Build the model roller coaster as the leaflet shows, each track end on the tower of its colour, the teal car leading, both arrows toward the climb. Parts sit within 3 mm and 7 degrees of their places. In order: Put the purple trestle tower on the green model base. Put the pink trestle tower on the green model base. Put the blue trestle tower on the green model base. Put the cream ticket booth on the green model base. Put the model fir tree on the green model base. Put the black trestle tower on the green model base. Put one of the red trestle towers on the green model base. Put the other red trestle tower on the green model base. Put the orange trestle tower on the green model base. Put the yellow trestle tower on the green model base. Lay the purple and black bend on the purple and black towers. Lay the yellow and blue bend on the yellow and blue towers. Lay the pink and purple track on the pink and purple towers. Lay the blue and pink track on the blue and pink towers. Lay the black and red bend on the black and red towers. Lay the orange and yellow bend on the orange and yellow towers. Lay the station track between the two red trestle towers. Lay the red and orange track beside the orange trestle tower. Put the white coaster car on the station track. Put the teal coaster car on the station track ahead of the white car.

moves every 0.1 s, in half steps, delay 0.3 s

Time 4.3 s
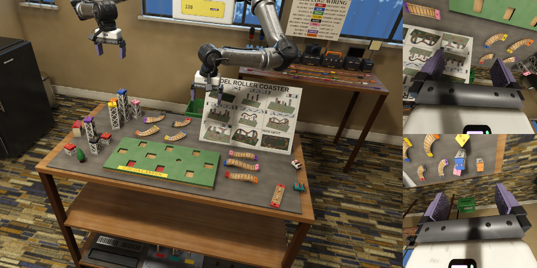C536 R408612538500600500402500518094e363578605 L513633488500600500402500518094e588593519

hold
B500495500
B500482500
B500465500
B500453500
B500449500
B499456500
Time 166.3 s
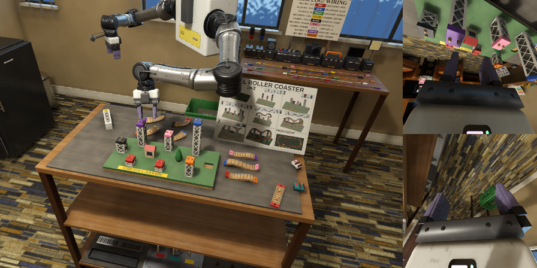C536 R382647635500600500444500583094e397613714 L450652483508592462600495507044e523603472

L417542579490488499500e377514548
L415538577490488499500e378498553
L415538577490488499500e382502564
L415538577489488501500e394516575
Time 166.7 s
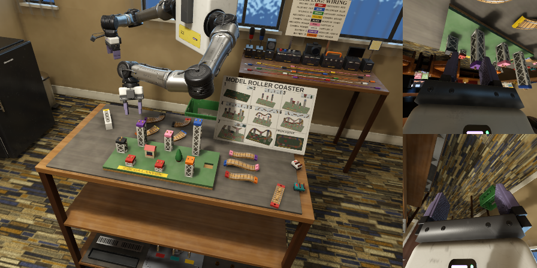C536 R382648635500600500444500583094e397613714 L433660499512589457598495517044e498609480

L417540579490488502500e403528585
L417542579490490502500e409528594
L416540576489490501500
L423538571489490501500
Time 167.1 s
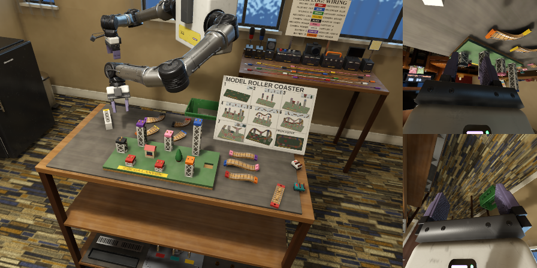C536 R382647635500600500444500583094e397613714 L415668515516586451596496526044e475611495

L431536565492492501500
L448530548493494502500
L466524531496496502500
L483518514
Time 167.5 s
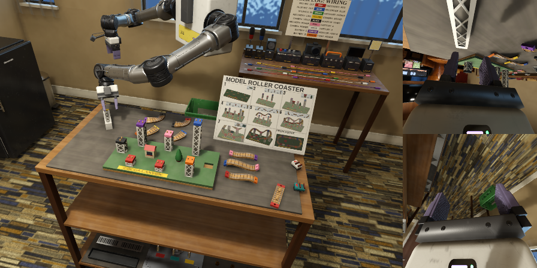C536 R382647635500600500444500583094e397613714 L399676530520582446594499533044e459616517

L495512503
L498506499
hold
hold
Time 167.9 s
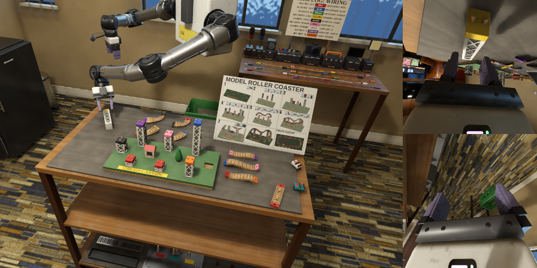C536 R382647635500600500444500583094e397613714 L394680534521581445594500535044e455618526

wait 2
L501506498
L498514499
L498526499
L500532500
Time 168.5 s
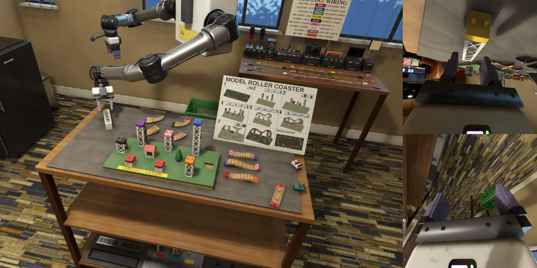C536 R382648635500600500444500583094e398613714 L394680534520581445594500535044e455618526

L502534501
L500532500500500500493
L500526500
L500518500
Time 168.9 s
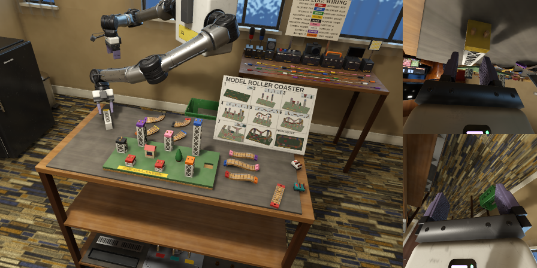C536 R382648635500600500444500583094e398613714 L394686534521581445594500535044e455621529

L500510500
hold
hold
L500500500500500500463
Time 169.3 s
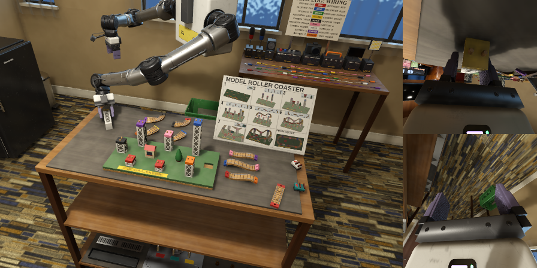C536 R382647635500600500444500583094e397613714 L394690534521581445594500535038e455623532

hold
hold
hold
hold
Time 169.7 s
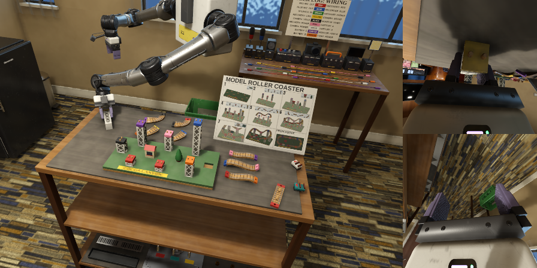C536 R382647635500600500444500583094e398613714 L394691534521581445594500535030e455623532

hold
L500492500502500501500
L500484500506500502500
L498474499515500505500
L500468497523500507500
L500464497532500512500
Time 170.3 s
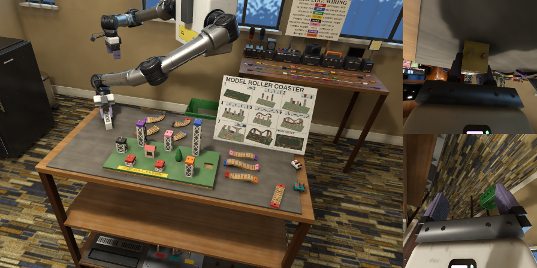C536 R382648635500600500444500583094e398613714 L394689534520582447594500535030e456623530

L501464498541500514500e533486431
L501466498545500515500e537490432
L501468498547500516500
L500470500548500518500
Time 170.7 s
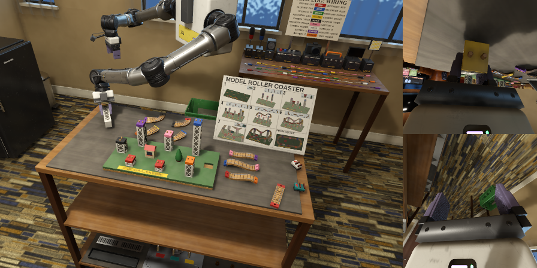C536 R382647635500600500444500583094e398613714 L394683534514591462594500535030e461620518

L500472500548502518500
L500476500548502515500
L500478500547500516500
L500480500548500518500
